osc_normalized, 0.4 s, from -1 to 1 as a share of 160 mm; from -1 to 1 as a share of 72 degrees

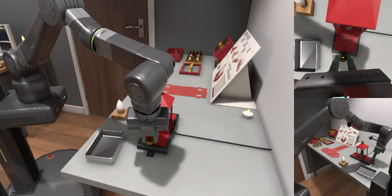R 571 -445 64, 6 29 -96, 98 -19 0, 24. Base. Camera 521 -906 451, 9 88 -47, 99 -12 -4

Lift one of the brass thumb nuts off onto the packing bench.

[-0.112, -0.192, -0.204, 0.006, -0.005, -0.363, 0.66, 0.000, 0.000, 0.000]
